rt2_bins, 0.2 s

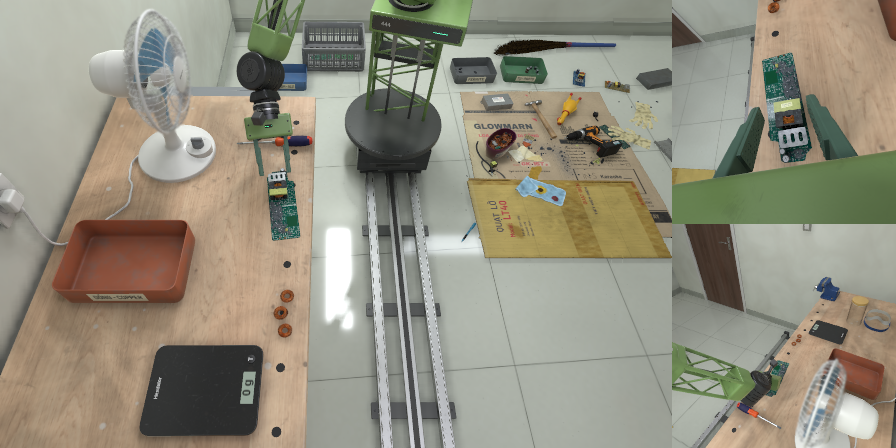R 1048 -166 76, 67 33 -67, 45 -90 0, 55. Base. Camera 1686 168 898, -54 -15 -83, -28 96 1

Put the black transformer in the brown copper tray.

0 128 129 123 128 128 128 98 128 128 128
